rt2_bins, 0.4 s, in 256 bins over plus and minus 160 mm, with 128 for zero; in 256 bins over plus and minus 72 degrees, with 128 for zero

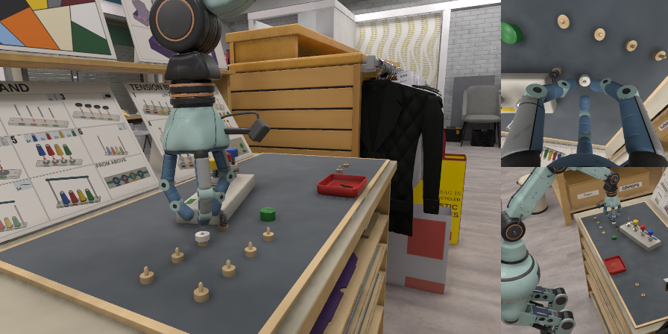R 519 139 59, 0 0 -100, 23 97 0, 24, tips 0 -23 146, 16 9 146, -16 10 146. Base. Camera 228 502 221, 48 -85 -21, -87 -49 -4

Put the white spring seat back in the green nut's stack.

0 128 128 118 128 128 128 207 128 127 129 133 131 130 123 131 130 128 128 128
